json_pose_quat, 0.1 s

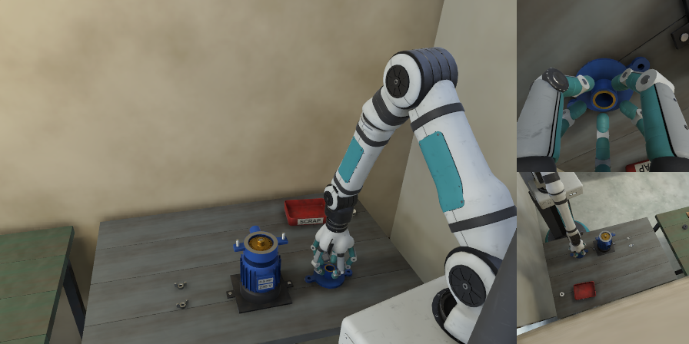R 487 -13 46, 0 0 -100, 98 -21 0, 46, tips 0 -31 147, 30 -10 146, 19 25 146, -18 25 146, -30 -10 146. Base. Camera -203 558 890, 77 -37 -52, -43 -90 1
{"arm": {"position": [0.487, -0.013, 0.046], "rotation": [0.000, 0.779, 0.627, 0.002], "gripper": 0.046, "thumb": [0.000, -0.031, 0.147], "index": [0.030, -0.010, 0.146], "middle": [0.019, 0.025, 0.146], "ring": [-0.018, 0.025, 0.146], "little": [-0.030, -0.010, 0.146]}, "base": [0.000, 0.000, 0.000]}

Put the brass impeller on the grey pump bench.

{"arm": {"position": [0.489, -0.007, 0.090], "middle": [0.018, 0.026, 0.147], "ring": [-0.018, 0.025, 0.147]}}
